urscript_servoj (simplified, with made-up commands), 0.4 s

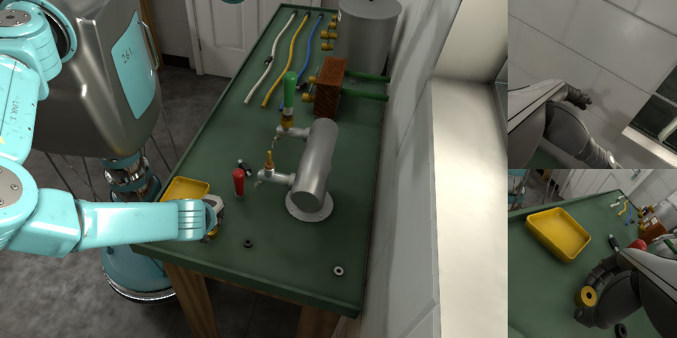R joints 88 78 -126 111 118 -26 -75, 326 -311 20, 0 0 -100, 26 97 0, 37, tips 15 21 124, 24 73 125, 7 73 125. L joints 78 7 -28 122 30 -102 108, 486 -3 551, 36 -86 -35, -92 -38 -1, 96, tips 15 12 123, 21 -106 124, 4 -106 125. Torso joints 332. Base. Camera 453 -746 704, -4 68 -74, 100 4 -2
right: servoj([1.5325, 1.3664, -2.2014, 1.9333, 2.0668, -0.4610, -1.3054])
right: rq_move(157)
right: set_thumb([0.015, 0.021, 0.124])
right: set_index([0.024, 0.073, 0.125])
right: set_middle([0.007, 0.073, 0.125])
left: servoj([1.3564, 0.1143, -0.4909, 2.1350, 0.5241, -1.7872, 1.8864])
left: rq_move(0)
left: set_thumb([0.015, 0.012, 0.123])
left: set_index([0.021, -0.106, 0.124])
left: set_middle([0.004, -0.106, 0.125])
set_torso([0.332])
set_base([0.000, 0.000, 0.0000])

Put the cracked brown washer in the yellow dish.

right: servoj([1.6359, 1.4634, -2.1546, 2.0491, 1.9285, -0.5982, -1.2452])
right: rq_move(156)
right: set_middle([0.007, 0.072, 0.125])
